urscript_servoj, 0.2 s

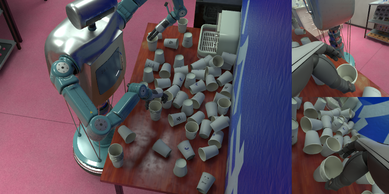R joints 75 25 -93 116 -134 56 -144, 388 34 122, 0 0 -100, 47 88 0, 83, tips 15 -3 124, 22 95 125, 4 95 125. L joints -25 121 -45 101 -20 64 51, 106 497 135, -55 5 -84, 4 100 3, 81, tips 15 1 124, 21 -95 126, 4 -95 126. Torso joints 298. Base. Camera 977 -943 1614, -34 52 -78, 85 52 -3
servoj([1.3173, 0.4433, -1.6165, 2.0224, -2.3468, 0.9858, -2.5073]) # right
rq_move(35) # right
set_thumb([0.015, -0.003, 0.124]) # right
set_index([0.022, 0.095, 0.125]) # right
set_middle([0.004, 0.095, 0.125]) # right
servoj([-0.4367, 2.1122, -0.7820, 1.7551, -0.3511, 1.1085, 0.8968]) # left
rq_move(39) # left
set_thumb([0.015, 0.001, 0.124]) # left
set_index([0.021, -0.095, 0.126]) # left
set_middle([0.004, -0.095, 0.126]) # left
set_torso([0.298])
set_base([0.000, 0.000, 0.0000])

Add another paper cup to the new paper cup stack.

servoj([1.3398, 0.4440, -1.6039, 2.0382, -2.3201, 1.0038, -2.5045]) # right
rq_move(36) # right
set_thumb([0.015, -0.002, 0.124]) # right
set_index([0.021, 0.096, 0.125]) # right
set_middle([0.004, 0.096, 0.125]) # right
servoj([-0.3141, 2.1147, -0.8547, 1.6867, -0.2858, 1.1559, 0.8086]) # left
rq_move(40) # left
set_middle([0.004, -0.096, 0.126]) # left
set_base([0.000, 0.000, -0.0002])
